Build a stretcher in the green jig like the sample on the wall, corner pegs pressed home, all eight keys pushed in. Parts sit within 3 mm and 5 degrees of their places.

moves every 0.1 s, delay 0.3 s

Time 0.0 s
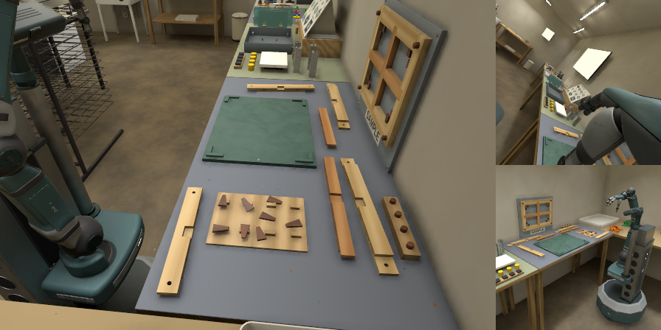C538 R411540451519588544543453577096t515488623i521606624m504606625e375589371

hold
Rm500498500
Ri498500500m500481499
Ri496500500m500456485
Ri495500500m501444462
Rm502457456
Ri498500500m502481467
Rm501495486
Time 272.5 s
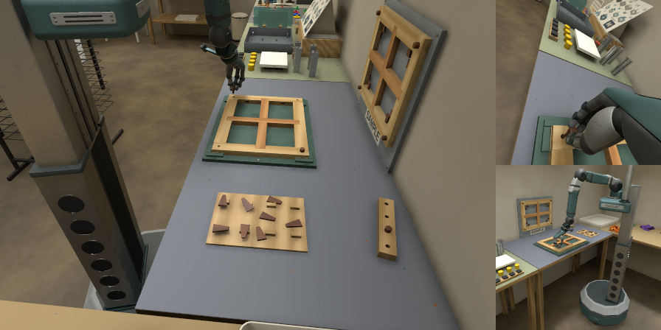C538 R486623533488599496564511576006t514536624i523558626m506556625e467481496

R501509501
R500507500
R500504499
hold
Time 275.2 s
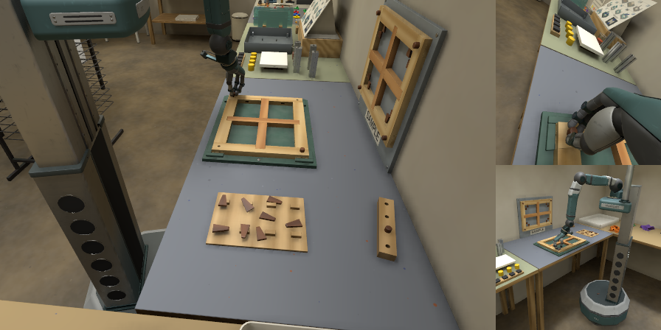C538 R486629534488599496564510576006t514536624i524557625m507556625e467488497

Rt500496500i500504500m500504500
Rt500490500i500510500m500512500
Rt501490500i500511500m500513500
Rt501494500i500507500m500508500
Ri500502500
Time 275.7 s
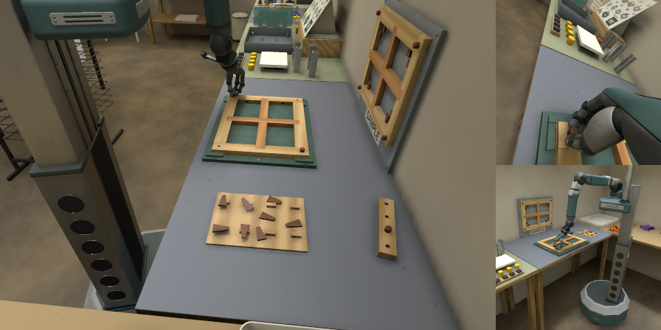C538 R486629534488599496564511576012t514533625i524561626m506559625e467488497

Rm500499500
hold
hold
hold
R501496500
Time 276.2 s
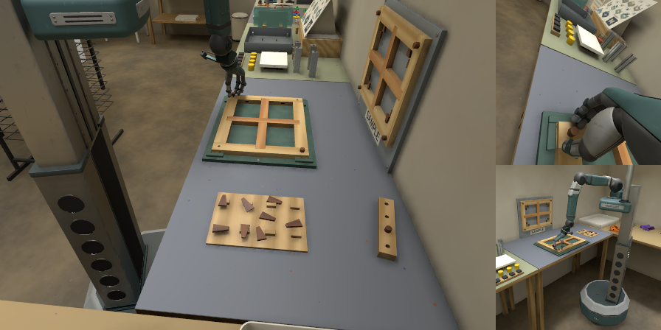C538 R486629534488599496564511576028t515525625i524569626m506568625e467488497

R500490500
R501489502501498498500
R503492507502494495500
R505496511503493493500
R505498512504493492500
R504500508503494494500
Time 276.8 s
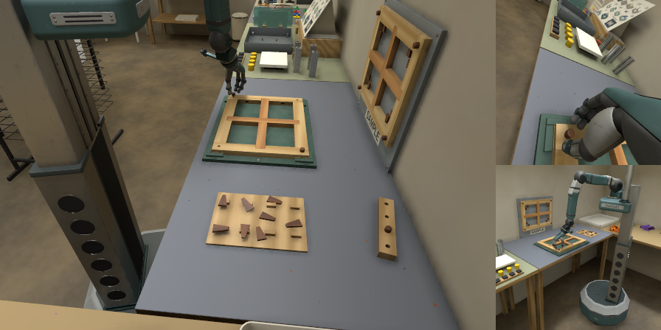C538 R486626534489599497563509577028t515525625i524569626m506568625e467485497

R502500503
hold
hold
R500503500
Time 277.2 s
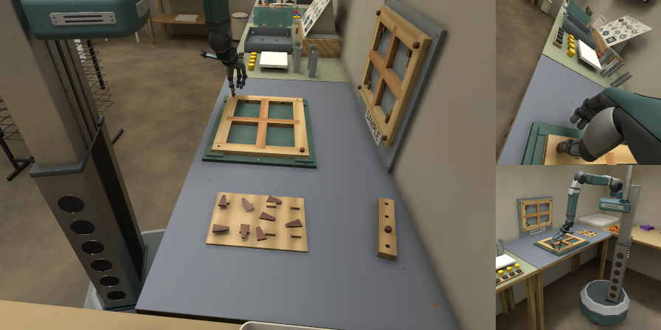C538 R489625539500600500555500584028t515525625i524569626m506568625e467486498

R499506500
R499508500
R500509499
R501511499
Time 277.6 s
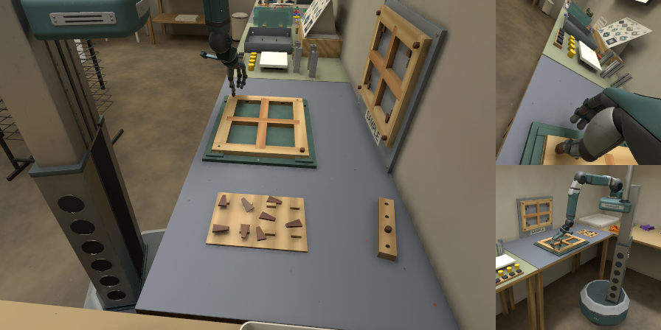C538 R489626539500600500555500584028t515525625i524569626m506568625e467487498

R500512499
R500513499
R500515499
R500516498
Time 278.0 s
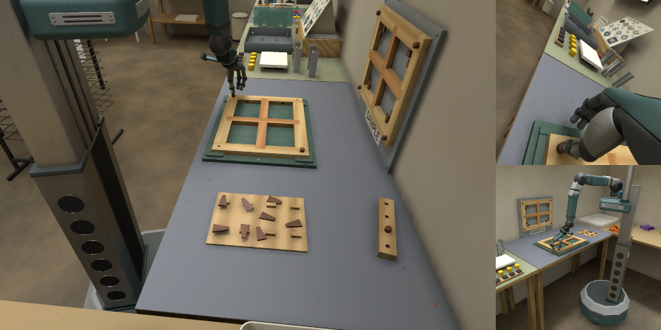C538 R489628539500600500555500584029t515525624i524569626m506568625e467489498

hold
hold
Rt502500501
R501513499t502503501i500495500m500496500
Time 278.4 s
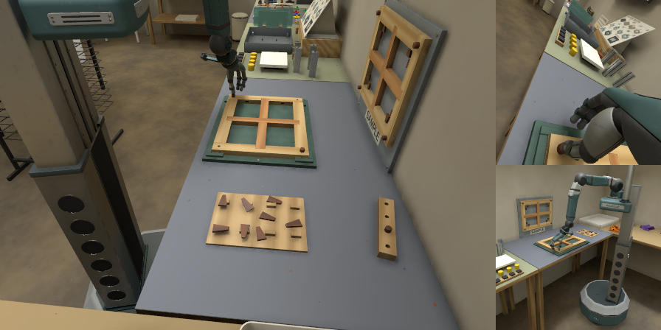C538 R489628539499600499555501584028t514525624i524569626m506568625e467489498

R501504499t501503501
R501492497
R506480490502502499500t501500500m501500500
R512472479501505499500t501508498i499495499m500496499
R521480463501508500500t502516495i499492497m500492497
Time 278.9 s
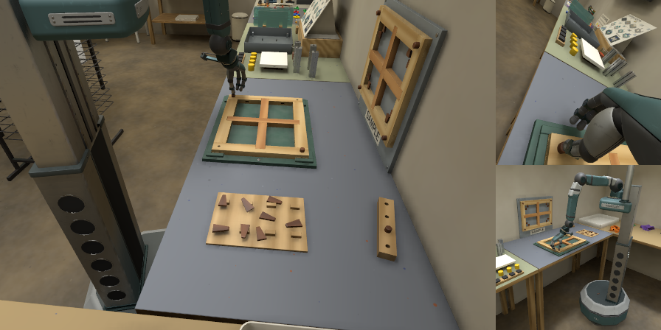C538 R489628538499600499555502584024t514527624i524565626m506566625e467489498

R529493451500512500500t500504499i500498499m500499499
R533500445500514500500t499496502i501504501m500502502
R534500443500514500500t499491503m500505502
R534500442500515500500m500502501
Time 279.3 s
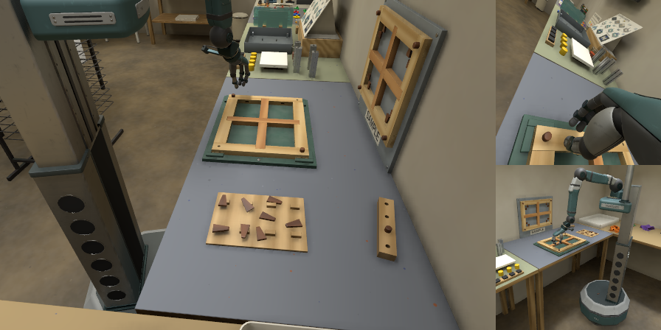C538 R495619527500600500562500578006t516537622i523558624m506560623e474479491

R534500442500515500500
R534501442499516500500
R534501442499516500500
R534500441500516499500
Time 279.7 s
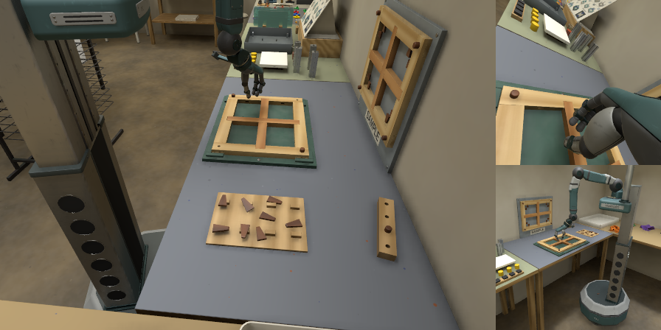C538 R506619506500600501576500565018t515530624i524563625m506564625e483478481

R533500441500516499500
R533500441499516500500
R534500441499516500500
R534500441499516500500
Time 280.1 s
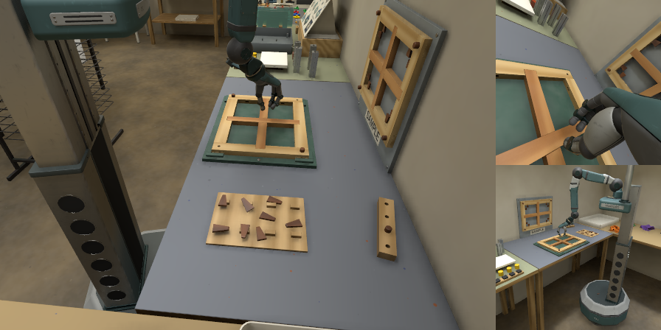C538 R520619479500600501590500543019t515530624i524564626m506564625e496478461

R533500441500515500500
R533500441500515500500
R533500441500514499500
R533500441499513500500
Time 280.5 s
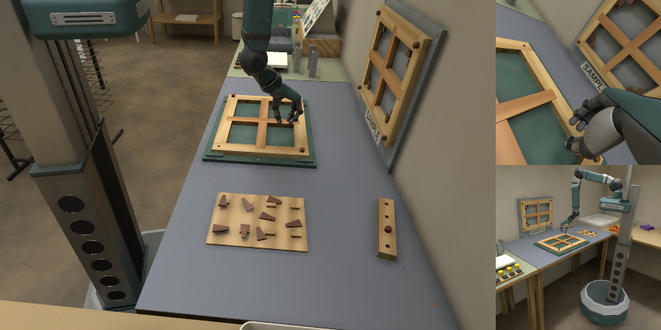C538 R534619455500600500598500520019t515530624i524564626m506564625e502478442

R533500441499513500500
R532500441500513500500
R532500441500512499500
R532500442499511499500
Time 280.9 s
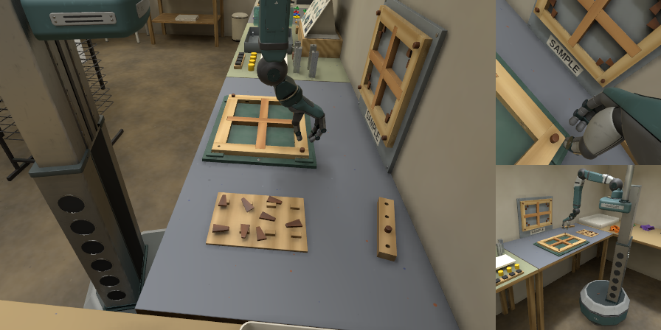C538 R547619430499600500600501500019t515530624i524564626m506564625e504480425

R532499442499510500500
R532499442500510500500
R531500442500510500500
R531500442499509499500
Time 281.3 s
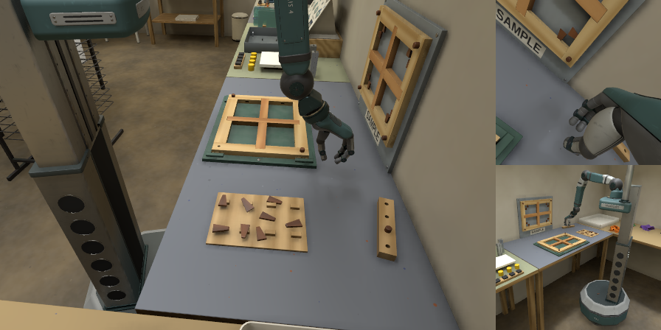C538 R560619406500600500598500483019t515530624i524564626m506564625e503483410

R531501442499508499500
R530506445499507500500
R526513451500506500500
R517521468500504499500
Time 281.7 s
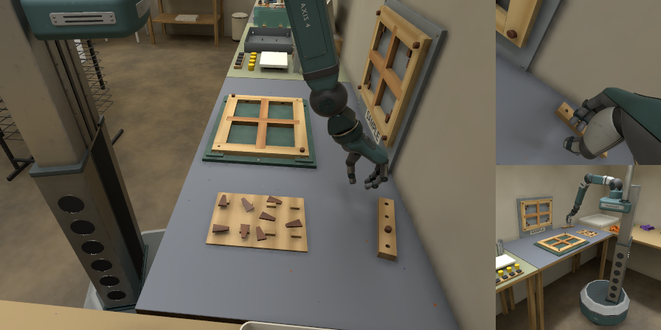C538 R573619381500600500595500469019t515530624i524564626m506564625e501492399

R508525486
R502518496
hold
hold
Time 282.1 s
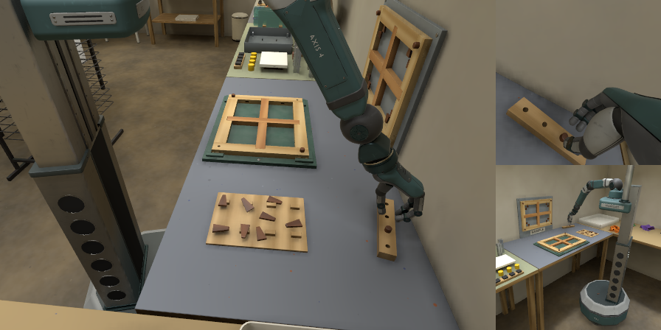C538 R582626364499600500592501462019t515530624i524564626m506564625e498510394

R499500501
R500500501500500500500
hold
hold
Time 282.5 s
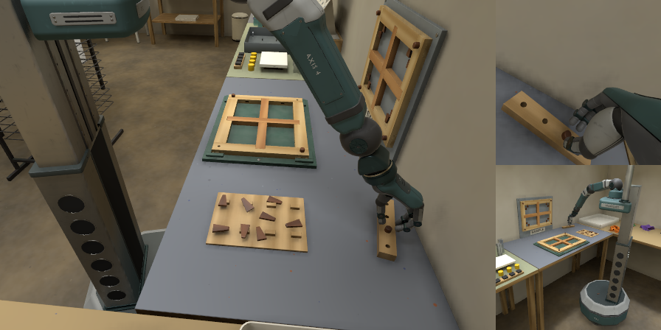C538 R582629363500600500592500462019t515530624i524564626m506564625e498512394

R499503500500500499500
R499507500499500498500
R499510500499500498500
R500510500499500498500
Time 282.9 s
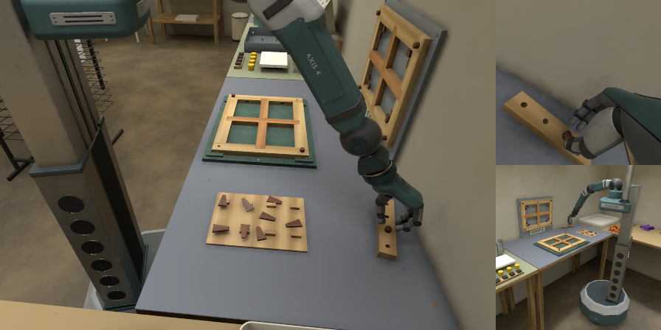C538 R582629364500600500592500462019t515530624i524564626m506564625e498512394

R500507500
hold
hold
Rt500506500i500495500m500496500
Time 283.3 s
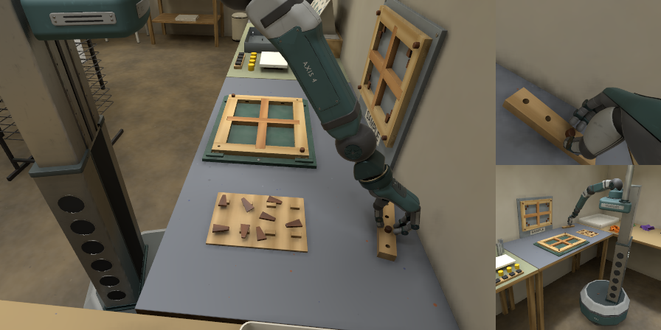C538 R582633364503600499592497462019t515530624i524564626m506564625e497516395

hold
R500501500i500494500m500495500
Rt500501499i500494499m500495500
Ri500494499m500495500
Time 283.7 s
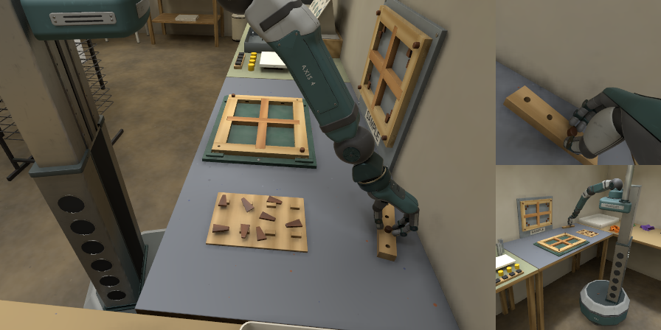C538 R582633364503600499592497462014t515532625i524561626m506561625e497516395

Ri500494500m500495500
Rt500505499i499500500m500500499
Rt501510498i499499499m500500499
Rt501514497i498498498m500498498
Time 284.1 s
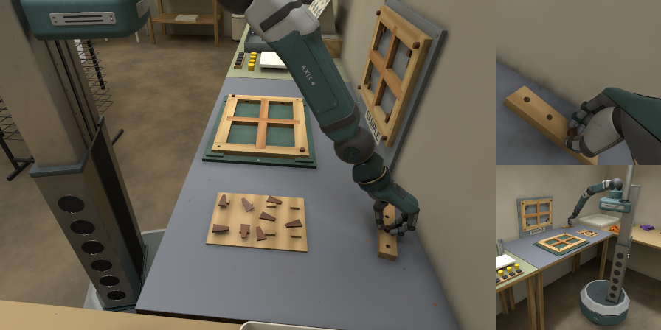C538 R582633363503600499592497462009t515531624i525555626m506556625e497517395

Rt501509498
hold
Rt501509497i499495498
Rt501510497m499496498
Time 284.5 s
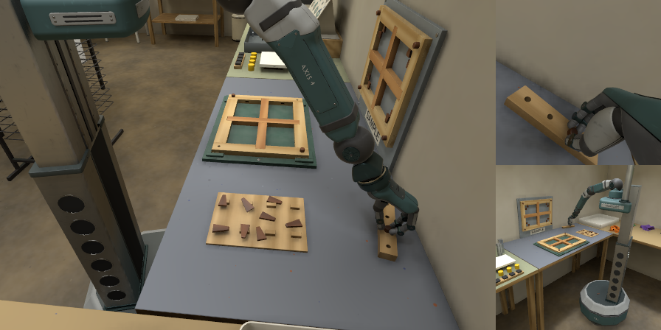C538 R582633364503600499592497462008t515534624i524557625m507557625e497517395

hold
R500500500
R500496500
R500491500
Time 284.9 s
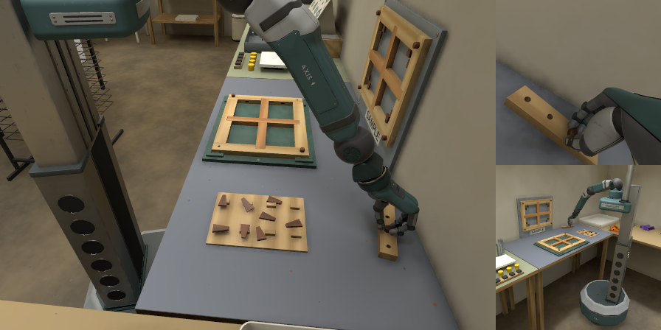C538 R582633364503600499592497462007t515534624i524556625m506557624e497517395

R501488500
R500489500
R500489500
R500490500
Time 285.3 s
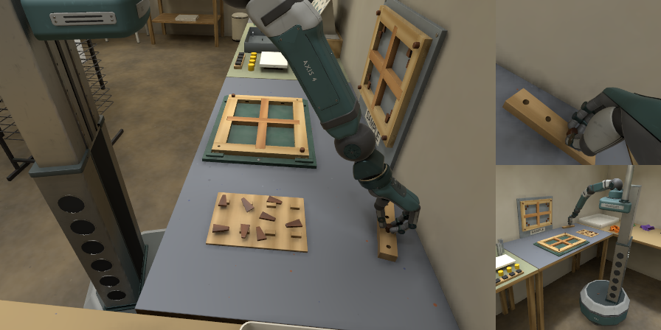C538 R582630364503600499592497462006t515535624i524556625m506556624e498513394

R500494500
hold
hold
R500498501
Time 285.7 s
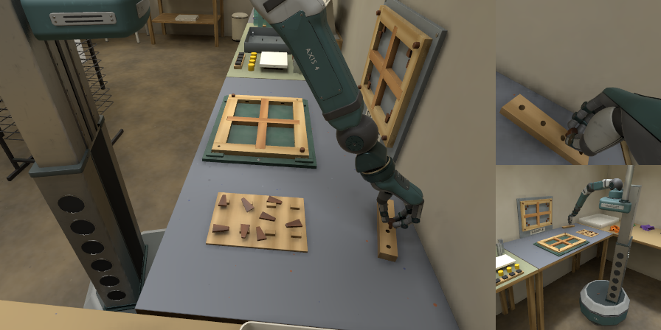C538 R582626364503600499592497462006t515535624i524556625m506556624e498508394

R499490505
R497483513500499500500
R494487529501496501500
R490495545501494502500
R489500552501493502500
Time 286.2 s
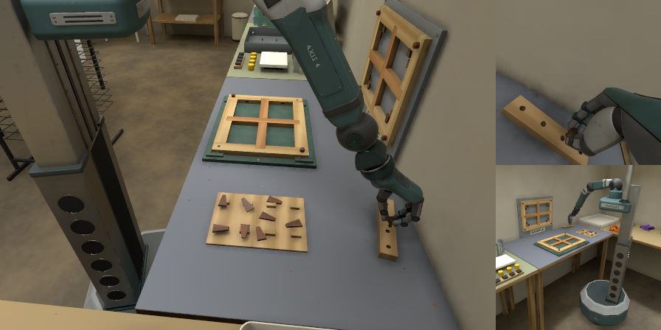C538 R581624365503600499593497462006t515535624i524556625m506556624e499503395

R489501553501492501500
R489500553501492501500
R489500554501492502500
R488501554501492502500
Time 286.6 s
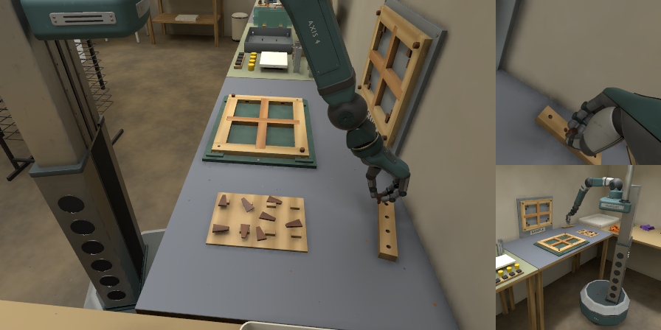C538 R578621383501600500596499471006t515535624i524556625m506556624e502495403

R489500554501491502500
R489500554501491502500
R489500555501491501500
R489500555501491501500
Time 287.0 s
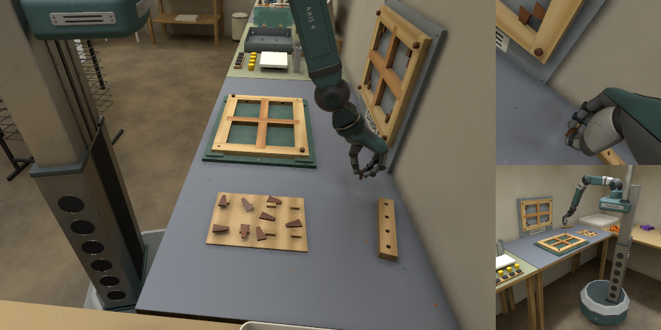C538 R573621406499600501598501482006t515535624i524556625m506556624e505490415

R488501554501491502500t500510497
R488501554501490502500
R489500555500490502500
R489500555501490502500
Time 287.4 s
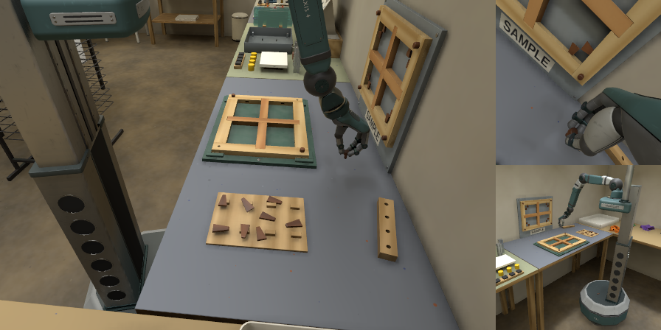C538 R569621429497600502600503496006t515535624i524556625m506556624e505488427

R488500555501491502500
R488500554501490501500
R489500554500490501500
R488500555500490502500
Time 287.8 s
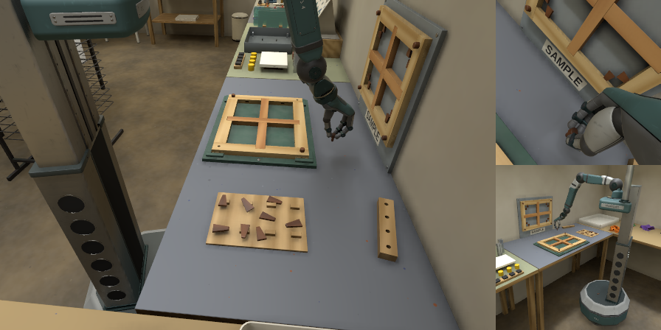C538 R565622451494600502599506510006t514535624i524556625m506557624e504487440

R488500555500491502500
R488500555500491502500
R488500555500491501500
R487500554500491501500
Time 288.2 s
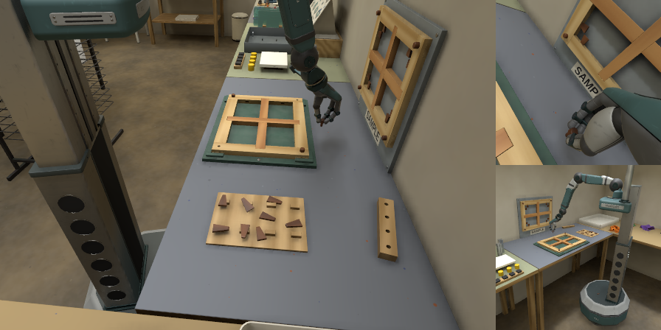C538 R561622474492600501597508525006t514535624i524556625m506557624e501488453

R487500554500491501500
R488500555500491502500
R487500555500491502500
R488500554500492501500
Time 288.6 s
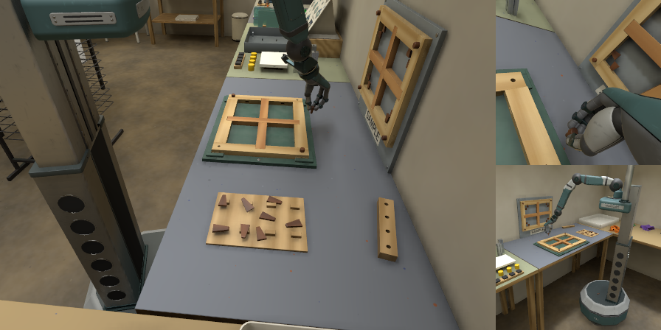C538 R557622496489599500592510538006t514535624i524556625m506557624e496491465

R488501550500492501500
R491505539500494501500
R494508525
R497506512501499500500
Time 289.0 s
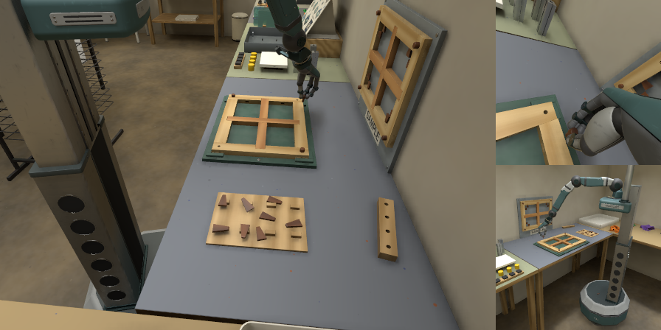C538 R552622519487599497586512549006t514535624i524556625m506557624e491497475

hold
R499501500
hold
hold
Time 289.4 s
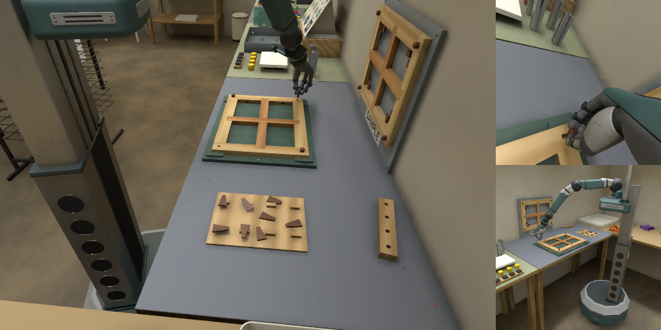C538 R551624528487599497584513553006t514535624i524556625m506557624e489502477

hold
hold
R500503500
R500506499
R499508499
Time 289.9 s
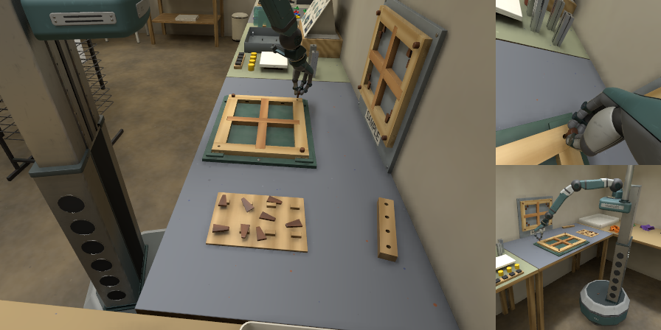C538 R551625528487599497584513553006t514535624i524556625m506557624e489502477

R500507500
hold
hold
hold
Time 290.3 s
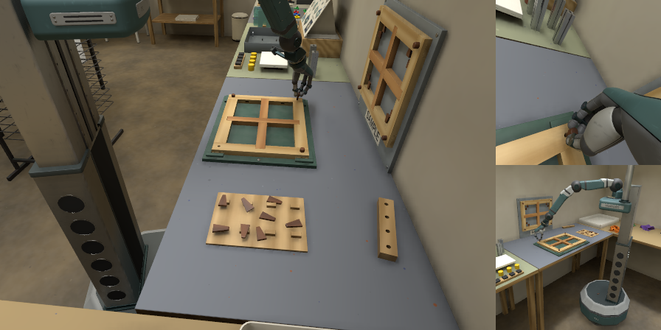C538 R550627528487599497584513553006t514535624i524556625m506557624e489505477

R500502500
R500503500
R500504500
R499505500
